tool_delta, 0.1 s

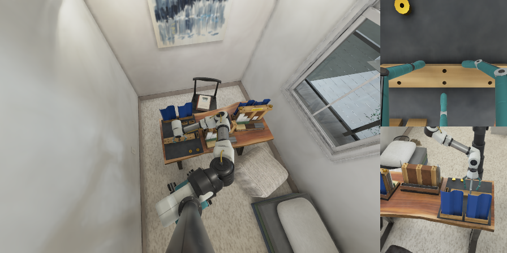R -109 1203 466, 0 100 0, -95 1 32, 92, tips 0 -53 199, 45 26 200, -45 26 199. Base. Camera 2011, 0 89 45, 100 0 0

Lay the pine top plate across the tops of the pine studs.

R500500501500500500501t500500500i500500500m500500500 B500500500
